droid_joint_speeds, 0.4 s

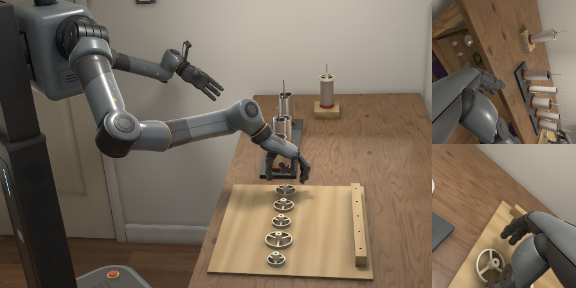R joints -20 52 1 105 17 -61 63, 439 -557 59, 0 0 -100, 69 -73 0, 73, tips 17 2 123, 28 92 125, 6 92 124, -13 40 67. L joints 42 34 -49 39 -43 67 -161, 632 95 137, -33 -94 3, -68 26 68, 96, tips 17 13 122, 29 -106 123, 6 -107 125, -18 -107 121. Torso joints 680. Base. Camera -513 -1656 821, 50 76 -41, 81 -58 -8

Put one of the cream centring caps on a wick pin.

[0.03, -0.06, -0.07, -0.10, -0.07, 0.08, 0.01, 0.35, 0.000, 0.016, 0.000, -0.001, -0.012, 0.000, 0.000, -0.013, 0.000, 0.000, 0.000, 0.000, 0.00, 0.00, 0.00, 0.00, 0.00, 0.00, 0.00, 0.00, 0.000, 0.000, 0.000, 0.000, 0.000, 0.000, 0.000, 0.000, 0.000, 0.000, 0.000, 0.000, 0.000, 0.000, 0.000, 0.000]
